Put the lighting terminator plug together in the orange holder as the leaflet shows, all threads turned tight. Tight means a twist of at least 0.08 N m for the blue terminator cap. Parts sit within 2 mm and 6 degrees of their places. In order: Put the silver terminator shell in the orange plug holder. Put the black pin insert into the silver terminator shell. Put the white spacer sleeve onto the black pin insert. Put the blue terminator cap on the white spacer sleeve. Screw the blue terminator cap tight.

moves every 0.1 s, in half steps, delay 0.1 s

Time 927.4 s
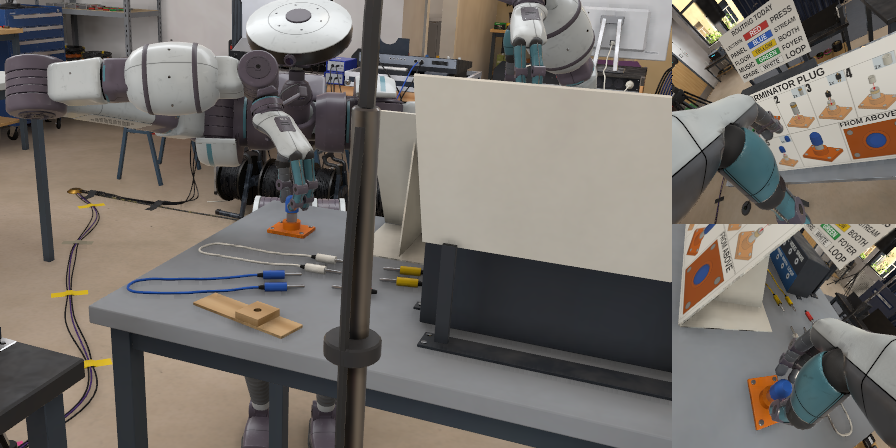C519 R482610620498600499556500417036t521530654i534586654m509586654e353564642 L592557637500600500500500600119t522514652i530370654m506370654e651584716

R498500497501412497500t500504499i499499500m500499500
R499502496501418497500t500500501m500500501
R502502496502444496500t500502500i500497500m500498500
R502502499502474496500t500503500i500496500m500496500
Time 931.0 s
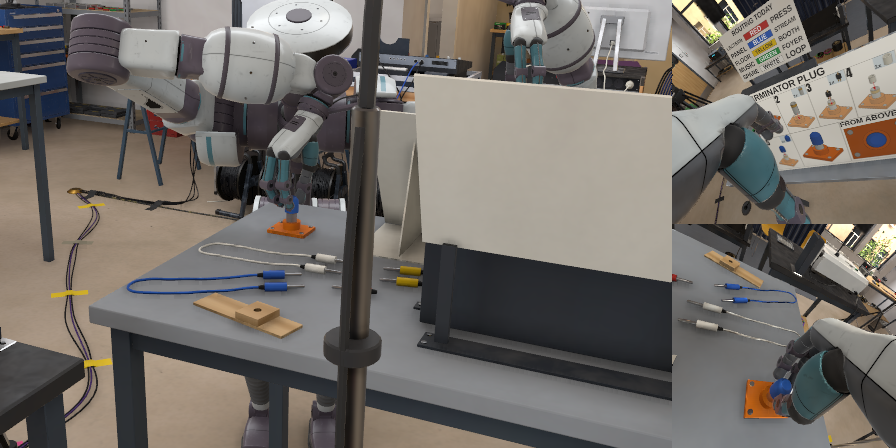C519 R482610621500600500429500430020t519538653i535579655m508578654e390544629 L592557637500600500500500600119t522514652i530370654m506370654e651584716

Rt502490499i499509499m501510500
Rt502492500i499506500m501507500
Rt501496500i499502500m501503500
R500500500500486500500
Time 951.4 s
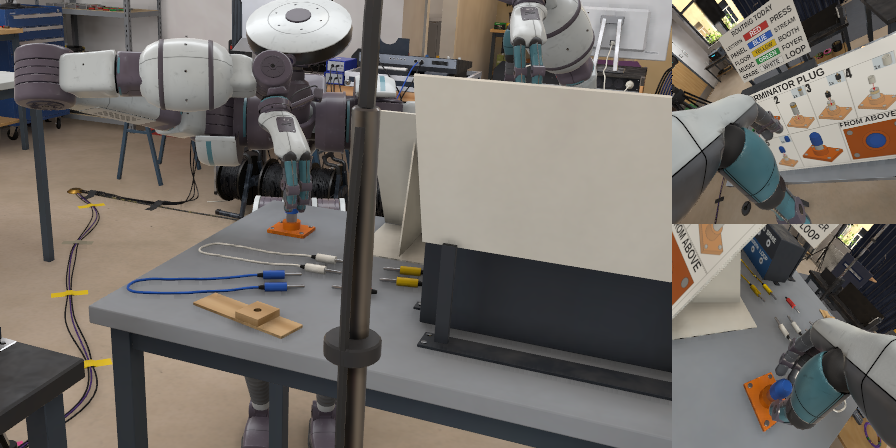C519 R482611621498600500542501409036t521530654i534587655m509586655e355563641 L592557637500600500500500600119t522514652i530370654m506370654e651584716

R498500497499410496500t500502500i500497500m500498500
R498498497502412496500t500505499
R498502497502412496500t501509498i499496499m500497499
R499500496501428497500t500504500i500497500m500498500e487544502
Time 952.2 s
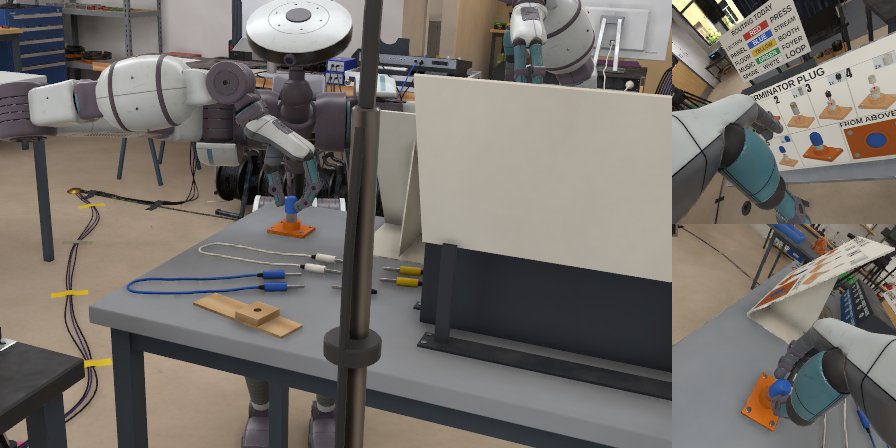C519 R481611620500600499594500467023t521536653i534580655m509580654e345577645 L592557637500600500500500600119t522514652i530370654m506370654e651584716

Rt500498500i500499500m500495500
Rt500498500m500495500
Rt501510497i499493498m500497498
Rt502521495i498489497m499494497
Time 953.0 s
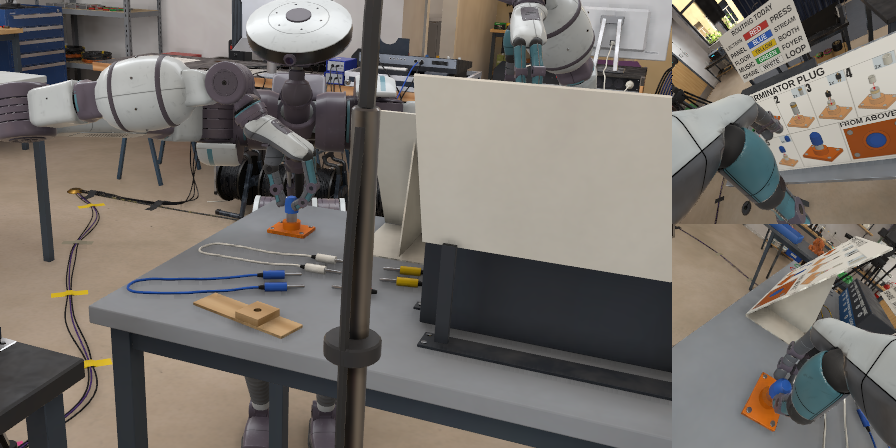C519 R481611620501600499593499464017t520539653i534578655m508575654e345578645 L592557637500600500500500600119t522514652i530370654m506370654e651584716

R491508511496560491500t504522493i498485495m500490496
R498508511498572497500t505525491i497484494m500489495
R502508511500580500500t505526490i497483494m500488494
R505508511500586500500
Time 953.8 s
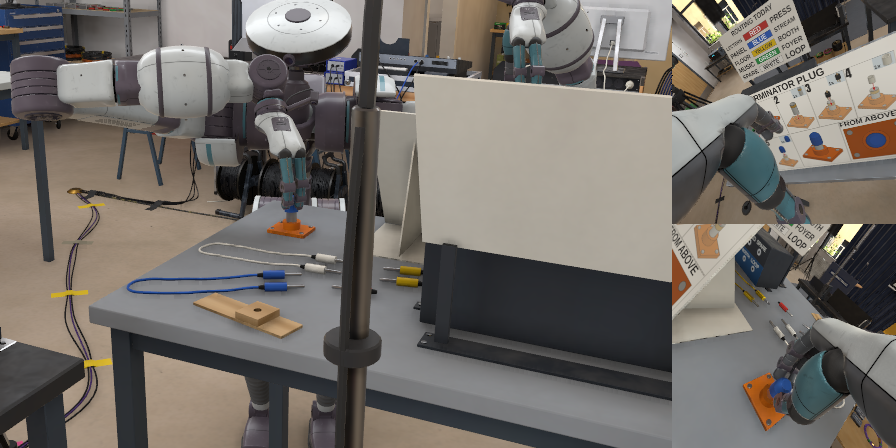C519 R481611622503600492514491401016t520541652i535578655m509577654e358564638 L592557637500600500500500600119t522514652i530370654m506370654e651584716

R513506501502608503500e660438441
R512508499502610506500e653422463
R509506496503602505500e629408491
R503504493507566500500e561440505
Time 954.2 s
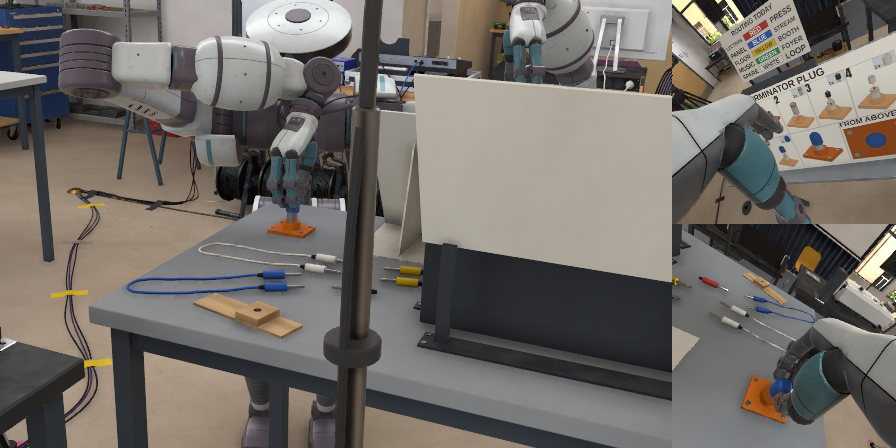C519 R483611622497600493444492417016t520541652i535578655m509577654e385550628 L592557637500600500500500600119t522514652i530370654m506370654e651584716

R495502489510526493500t504518494i497488496m499491496
R491500489511504491500t501505499i499496499m500497499
R493500493t500499500i500501500m500501500
R499500498503500498500
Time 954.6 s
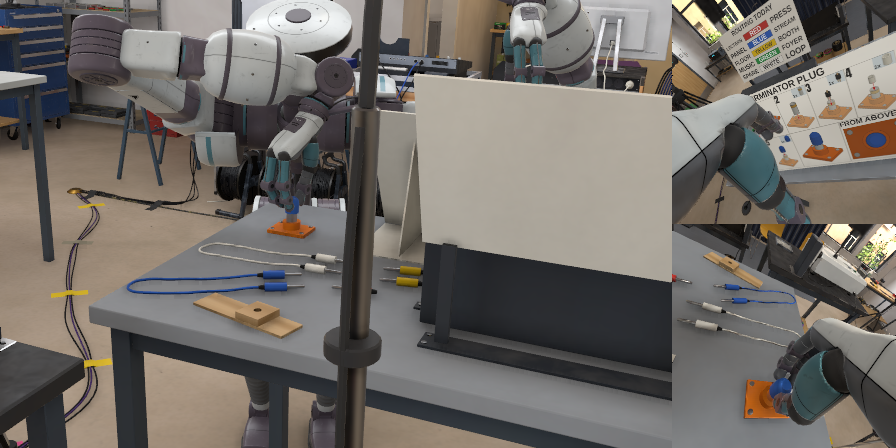C519 R482610621500600499429499430018t520539653i534578655m509576653e391544629 L592557637500600500500500600119t522514652i530370654m506370654e651584716

Ri500501500m500502500
R500500500t500500499i500501500
Rt500497500i500503500m500504500
Rt501492500i500508499m500508500
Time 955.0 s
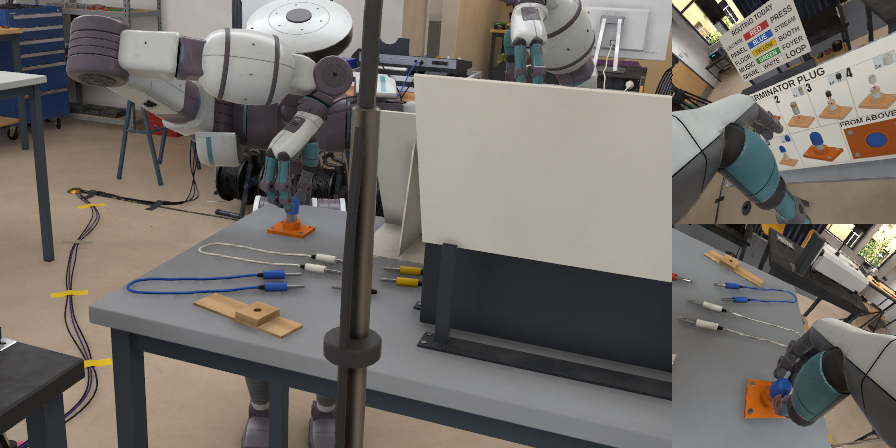C519 R482610621500600500429500430022t520537652i535581655m509579654e389544629 L592557637500600500500500600119t522514652i530370654m506370654e651584716

Rt501492501i499507500m500509501
Ri499504500m500505501
R500500500500490500500
R500500500500450500500t501499500m500499500e456510513
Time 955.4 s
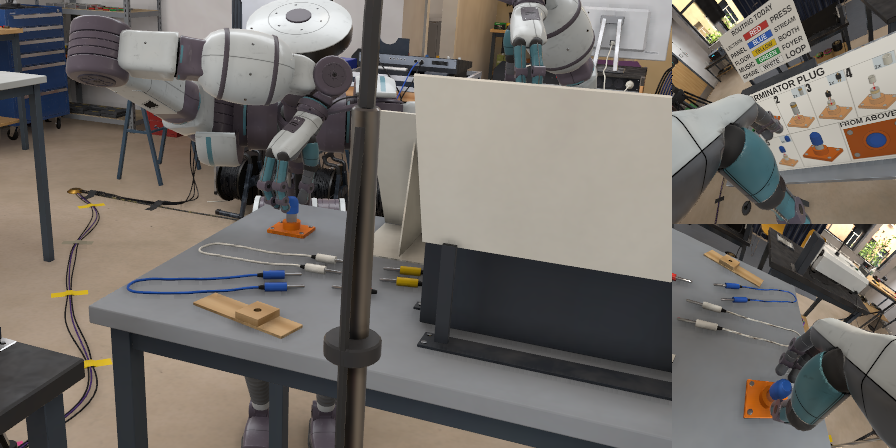C519 R482610621500600500430500428037t520530653i534587655m509587655e389545629 L592557637500600500500500600119t522514652i530370654m506370654e651584716

R498500501500410500500t501500500i500499500
R497500502499386498500e385546536
R496500501498384497500
R496498501498388497500
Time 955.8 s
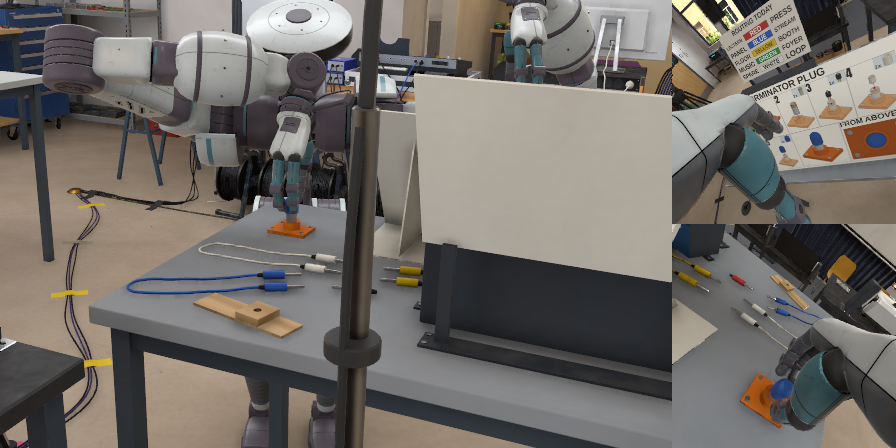C519 R482611621499600500491500400036t521530653i534586655m509586654e370552635 L592557637500600500500500600119t522514652i530370654m506370654e651584716

R497500499499394496500e382578550
R497500499499400496500
R499500498499406496500
R497500499499408496500t500502500i500498500m500498500
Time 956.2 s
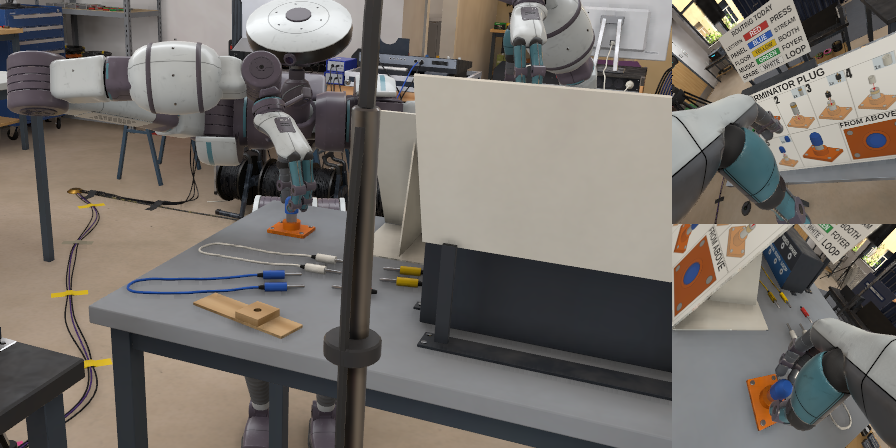C519 R481611621498600500557501418036t521530653i534586655m509586654e351566643 L592557637500600500500500600119t522514652i530370654m506370654e651584717

R499500496502410496500t500503500m500499500e457560522
R499500496502412496500t500499500
R499500496501432497500t500502500i500496500m500497500
R501500497501464497500t500504500i500494500m500495500
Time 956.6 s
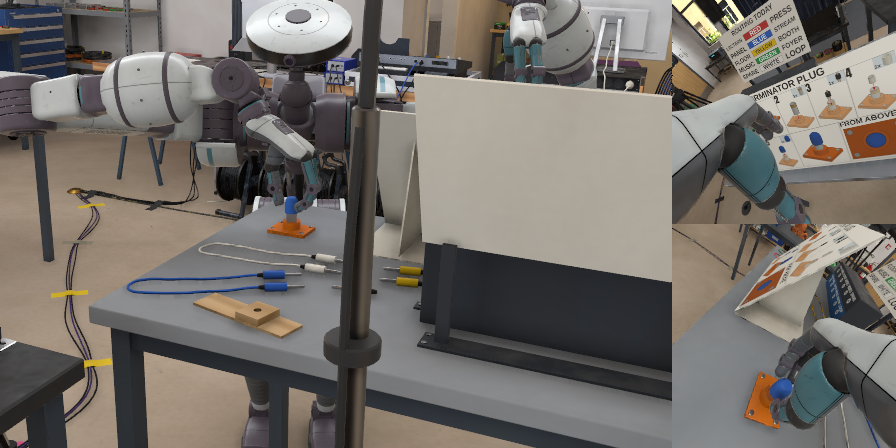C519 R481611620499600500591501458033t521531653i534584655m509585654e346575645 L592557637500600500500500600119t522514652i530370654m506370654e651585716

R500500500i500494500m500495500
Rt500504500i500494500m500495500
Rt500504500i500494500m500495500
Rt500501500i500498499m500495500
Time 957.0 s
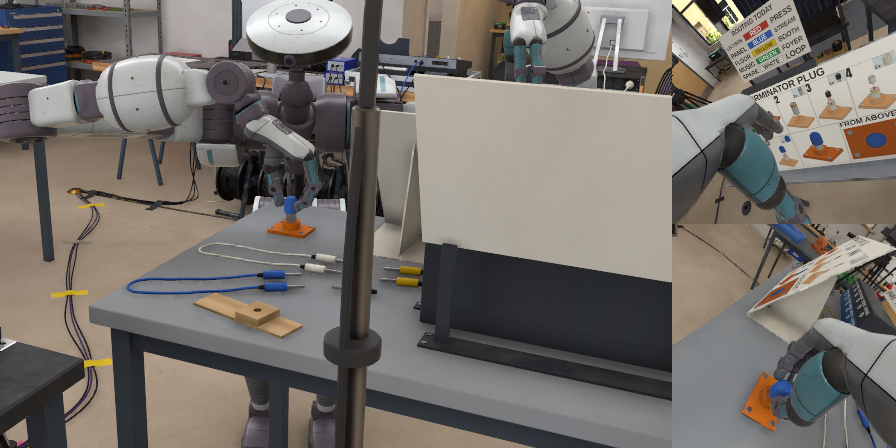C519 R481611620500600500594500467022t521535653i534577655m509579654e346578645 L592557637500600500500500600119t522514652i530370654m506370654e651585716

Rt500499500m500495500
Rt500502499i499496499m500499499
Rt501514497i499491499m500496498
Rt502523493i498488497m499493496
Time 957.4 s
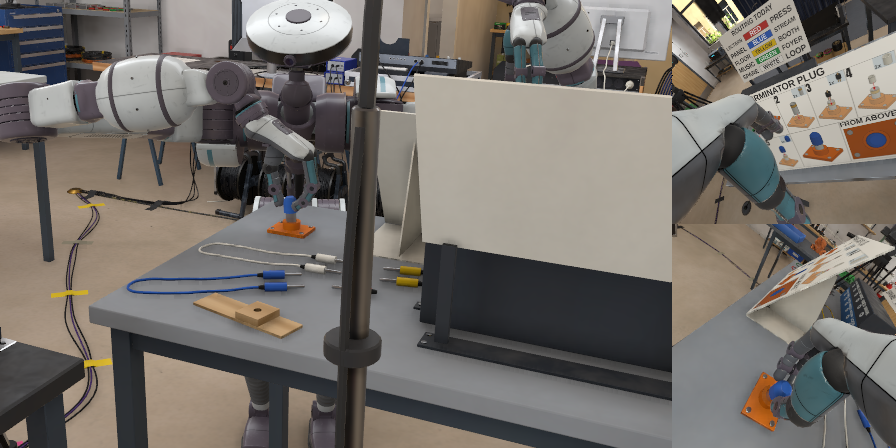C519 R481611620500600500594500467021t521535653i534576655m509575654e346578645 L592557637500600500500500600119t522514652i530370654m506370654e651585716

R497502502499508496500m499492497
R490506507495522489500t502521494i498488496m499491497e469500530
R488506511494542487500t503522493i497486495m500490496
R492506513494560492500t504524493i497484495m500488495
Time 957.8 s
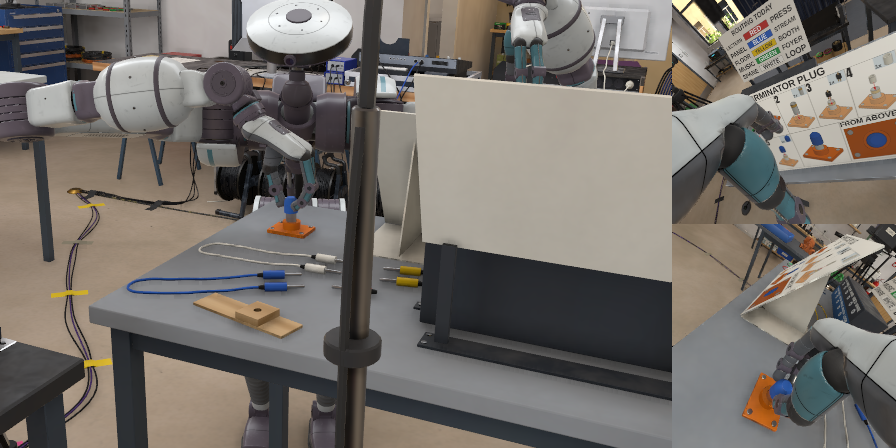C519 R481611620504600498590495458017t520538652i535575655m509576654e343578647 L592557637500600500500500600119t522514652i530370654m506370654e651584716

R498508511498572497500t504528491i496483494m499486494e513478491
R501508509500582500500t504527491
R504508509501588502500
R508508509501592502500
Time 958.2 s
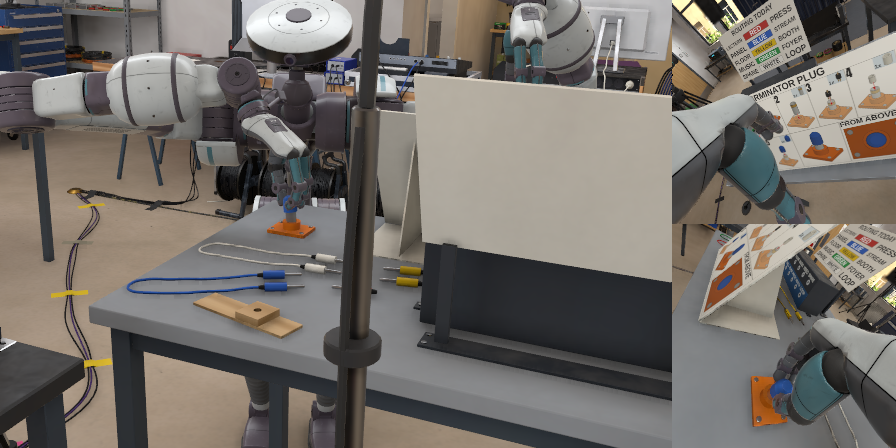C519 R480611622506600493552491415016t520539653i534576655m508576654e348571644 L592557637500600500500500600119t522514652i530370654m506370654e651584716

R510508508501598504500e622422426
R511508505501604504500e646416427
R512508504502608506500e658422431
R513508501502608506500e658436441
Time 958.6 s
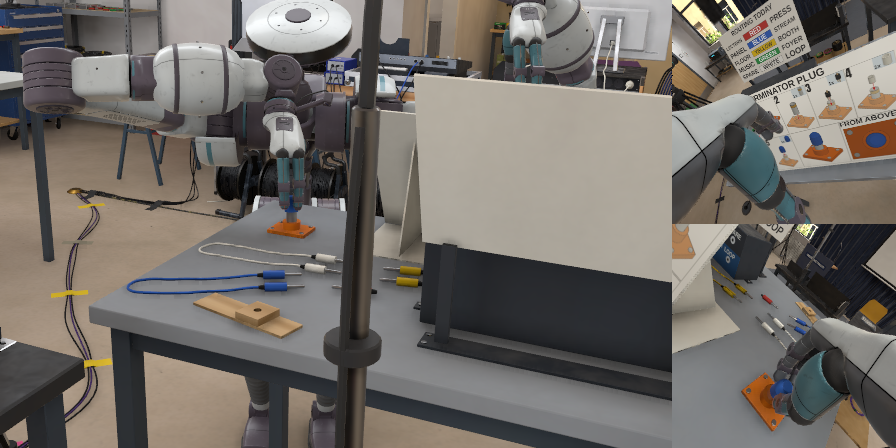C519 R482611622502600491494491401016t520539653i534576655m508576654e365560635 L592557637500600500500500600119t522514652i530370654m506370654e651584716

R512508499502610506500e650420465
R508506497503598505500e620412492
R501504494509560499500e553444508
R493502490512524492500t503518495i498488496m500491496
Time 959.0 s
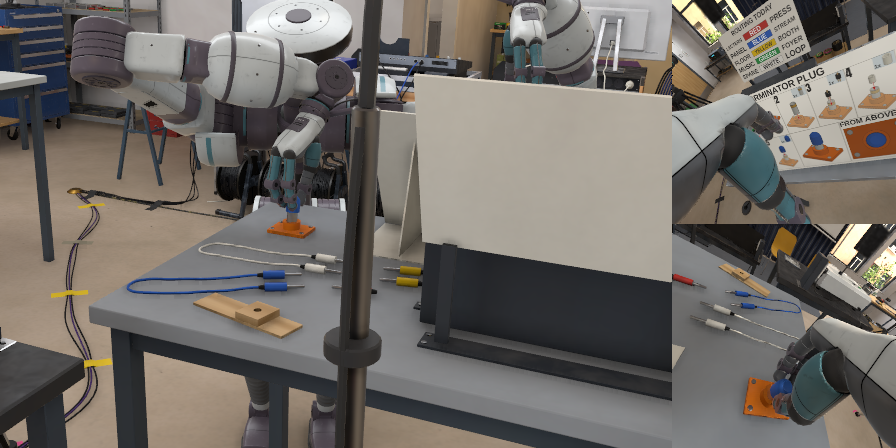C519 R483610622496600495430493428016t520539653i534576655m508576654e393543629 L593557637500600500500500600119t522514652i530370654m506370654e651584716

R489500491511504491500t501504499i500497499m500498499
R493500493507500496500t499500500i500501500m500501500
Rt500500499
Rt500500499i499501500m500501500
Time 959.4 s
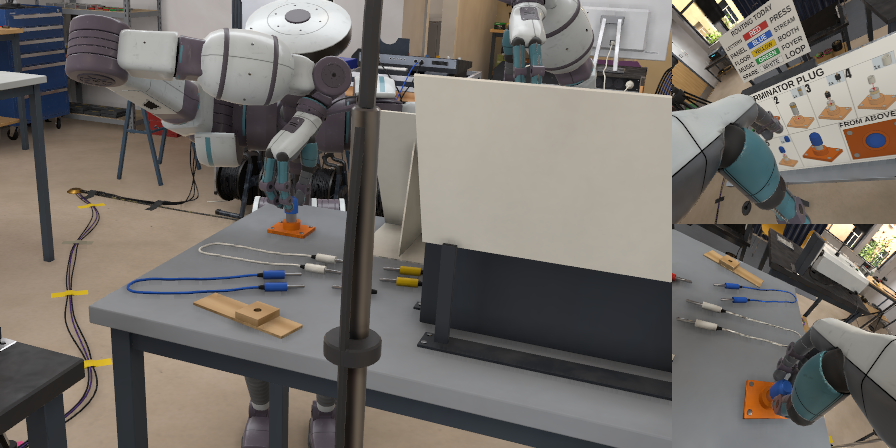C519 R482610620500600500429500429020t520537653i534577656m508577654e389544629 L592557637500600500500500600119t522514652i530370654m506370654e651585716

Ri499501500m500501500
Rt500497500i500504500m500504500
Rt501493501i500509499m500508500
Rt501490501i500510499m501509500
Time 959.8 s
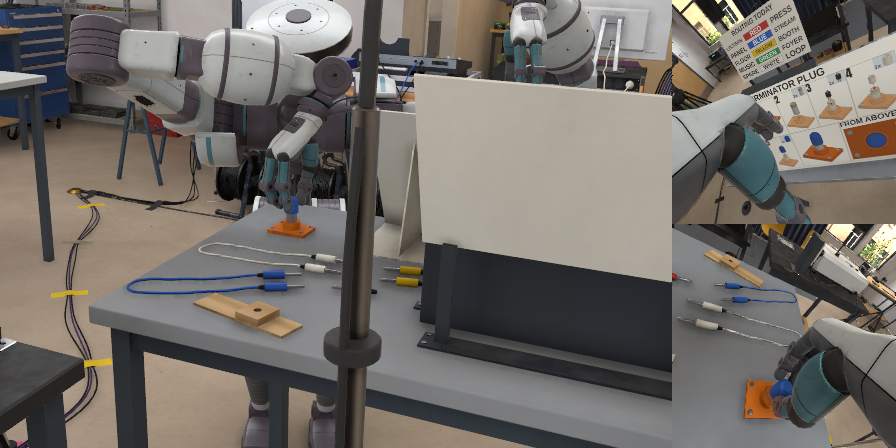C519 R482611620500600500429500430027t520534653i534582655m508581654e390544629 L592557637500600500500500600119t522514652i530370654m506370654e651585716

Rt501494500i500506499m501505500
Rt501499500i500501500
R500500500500488500500
R498500501500446500500
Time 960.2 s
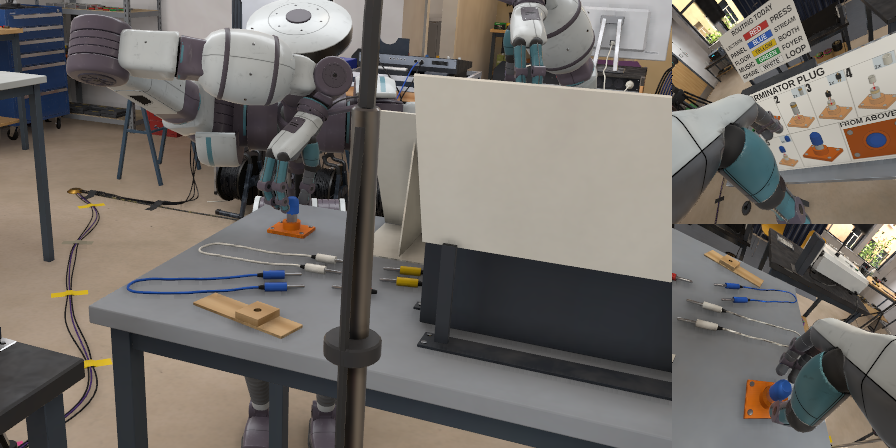C519 R482611620500600500429500429038t521529653i533587655m509586654e390544629 L592557637500600500500500600119t522514652i530370654m506370654e651585716

R498500501502406499500i500499500e408532525
R495500503499386498500
R497498502498384497500e368562544
R497500502499388496500
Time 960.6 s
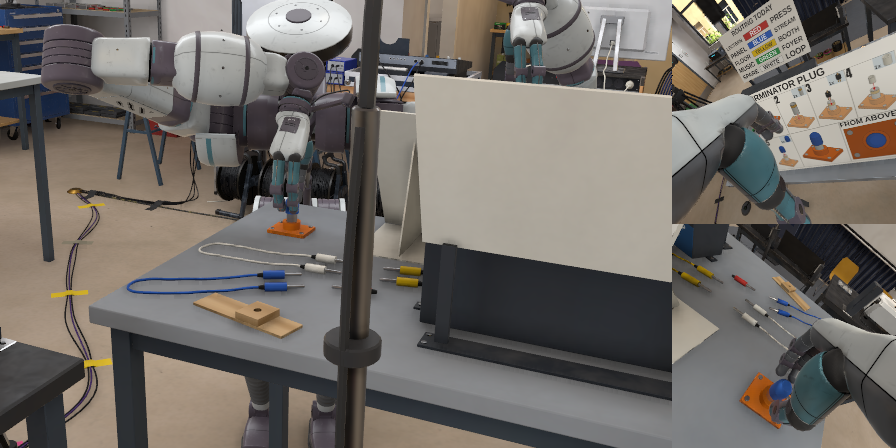C519 R482611621499600500483500401036t521529653i533586655m509586654e376549633 L592557637500600500500500600119t522514652i530370654m506370654e651584716

R497500499499394496500e385578550
R496500498499402496500
R498498497499406496500
R499502498499410496500t500502500i500498500m500497500e439568531
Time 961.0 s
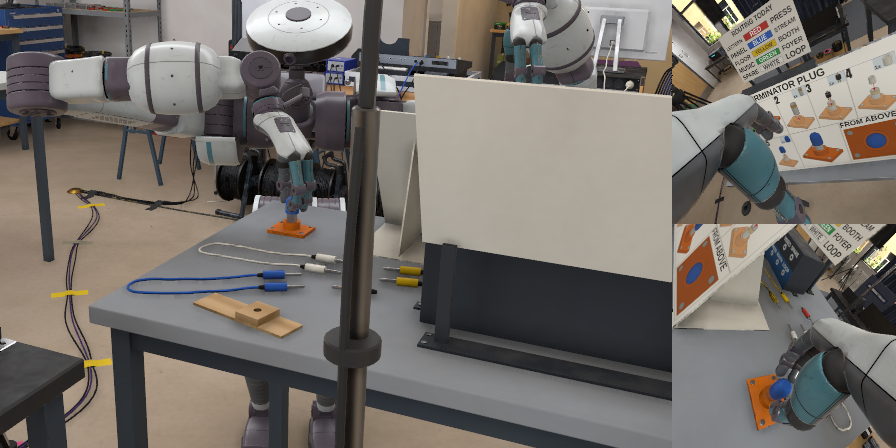C519 R481611621498600500552501415036t521529653i533586655m509586654e354563641 L592557637500600500500500600119t522514652i530370654m506370654e651584717

R499502496501412494500t500503500m500498500
R499502496502414496500t499500500m500499500
R499498496502434496500t500502500i500496500m500498500e488542501
R500500500501466497500t500504500i500494500m500495500
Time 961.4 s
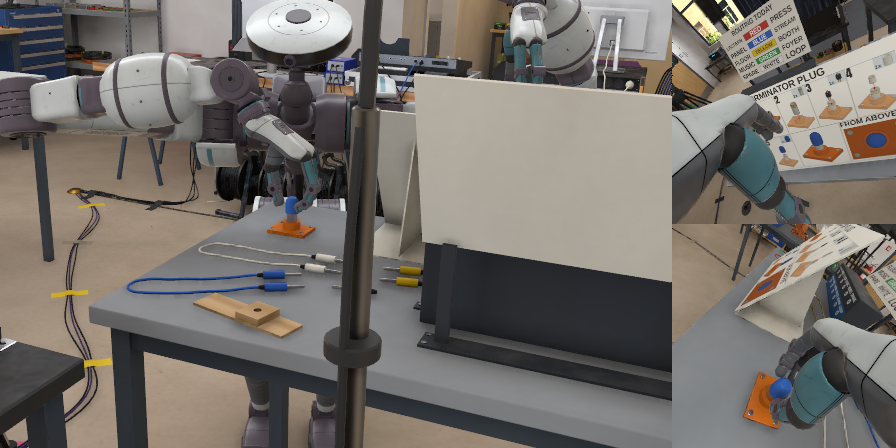C519 R481611620500600500593500463032t521531653i533584655m509584654e346577645 L592557637500600500500500600119t522514652i530370654m506370654e651585716

Ri500494500
R501500502t500504500i500494500m500495500
Rt500504500i500494500m500495500
Rt500504500i500494500m500495500
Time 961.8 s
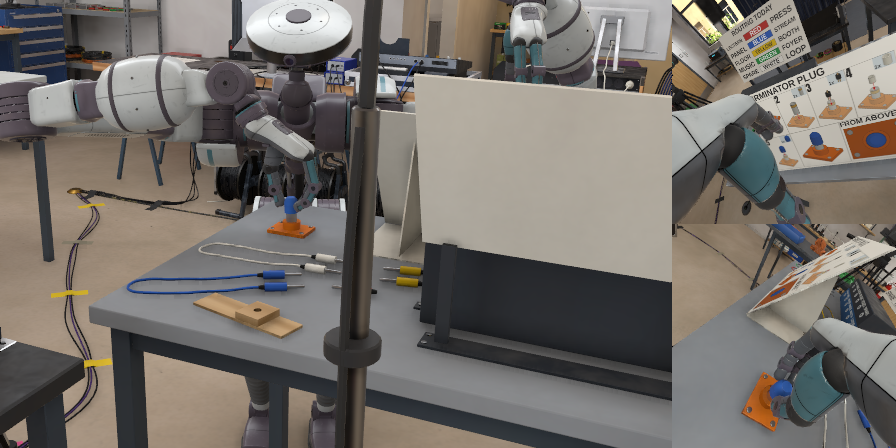C519 R481611620500600500594500467022t522535653i534577655m509579654e345578645 L592557637500600500500500600119t522514652i530370654m506370654e651585716

Rt500499500i500499499m500495500
Rt500507498i499495498m500497499
Rt502519495i498490497m500494497
Rt503528491i498487496m499491495
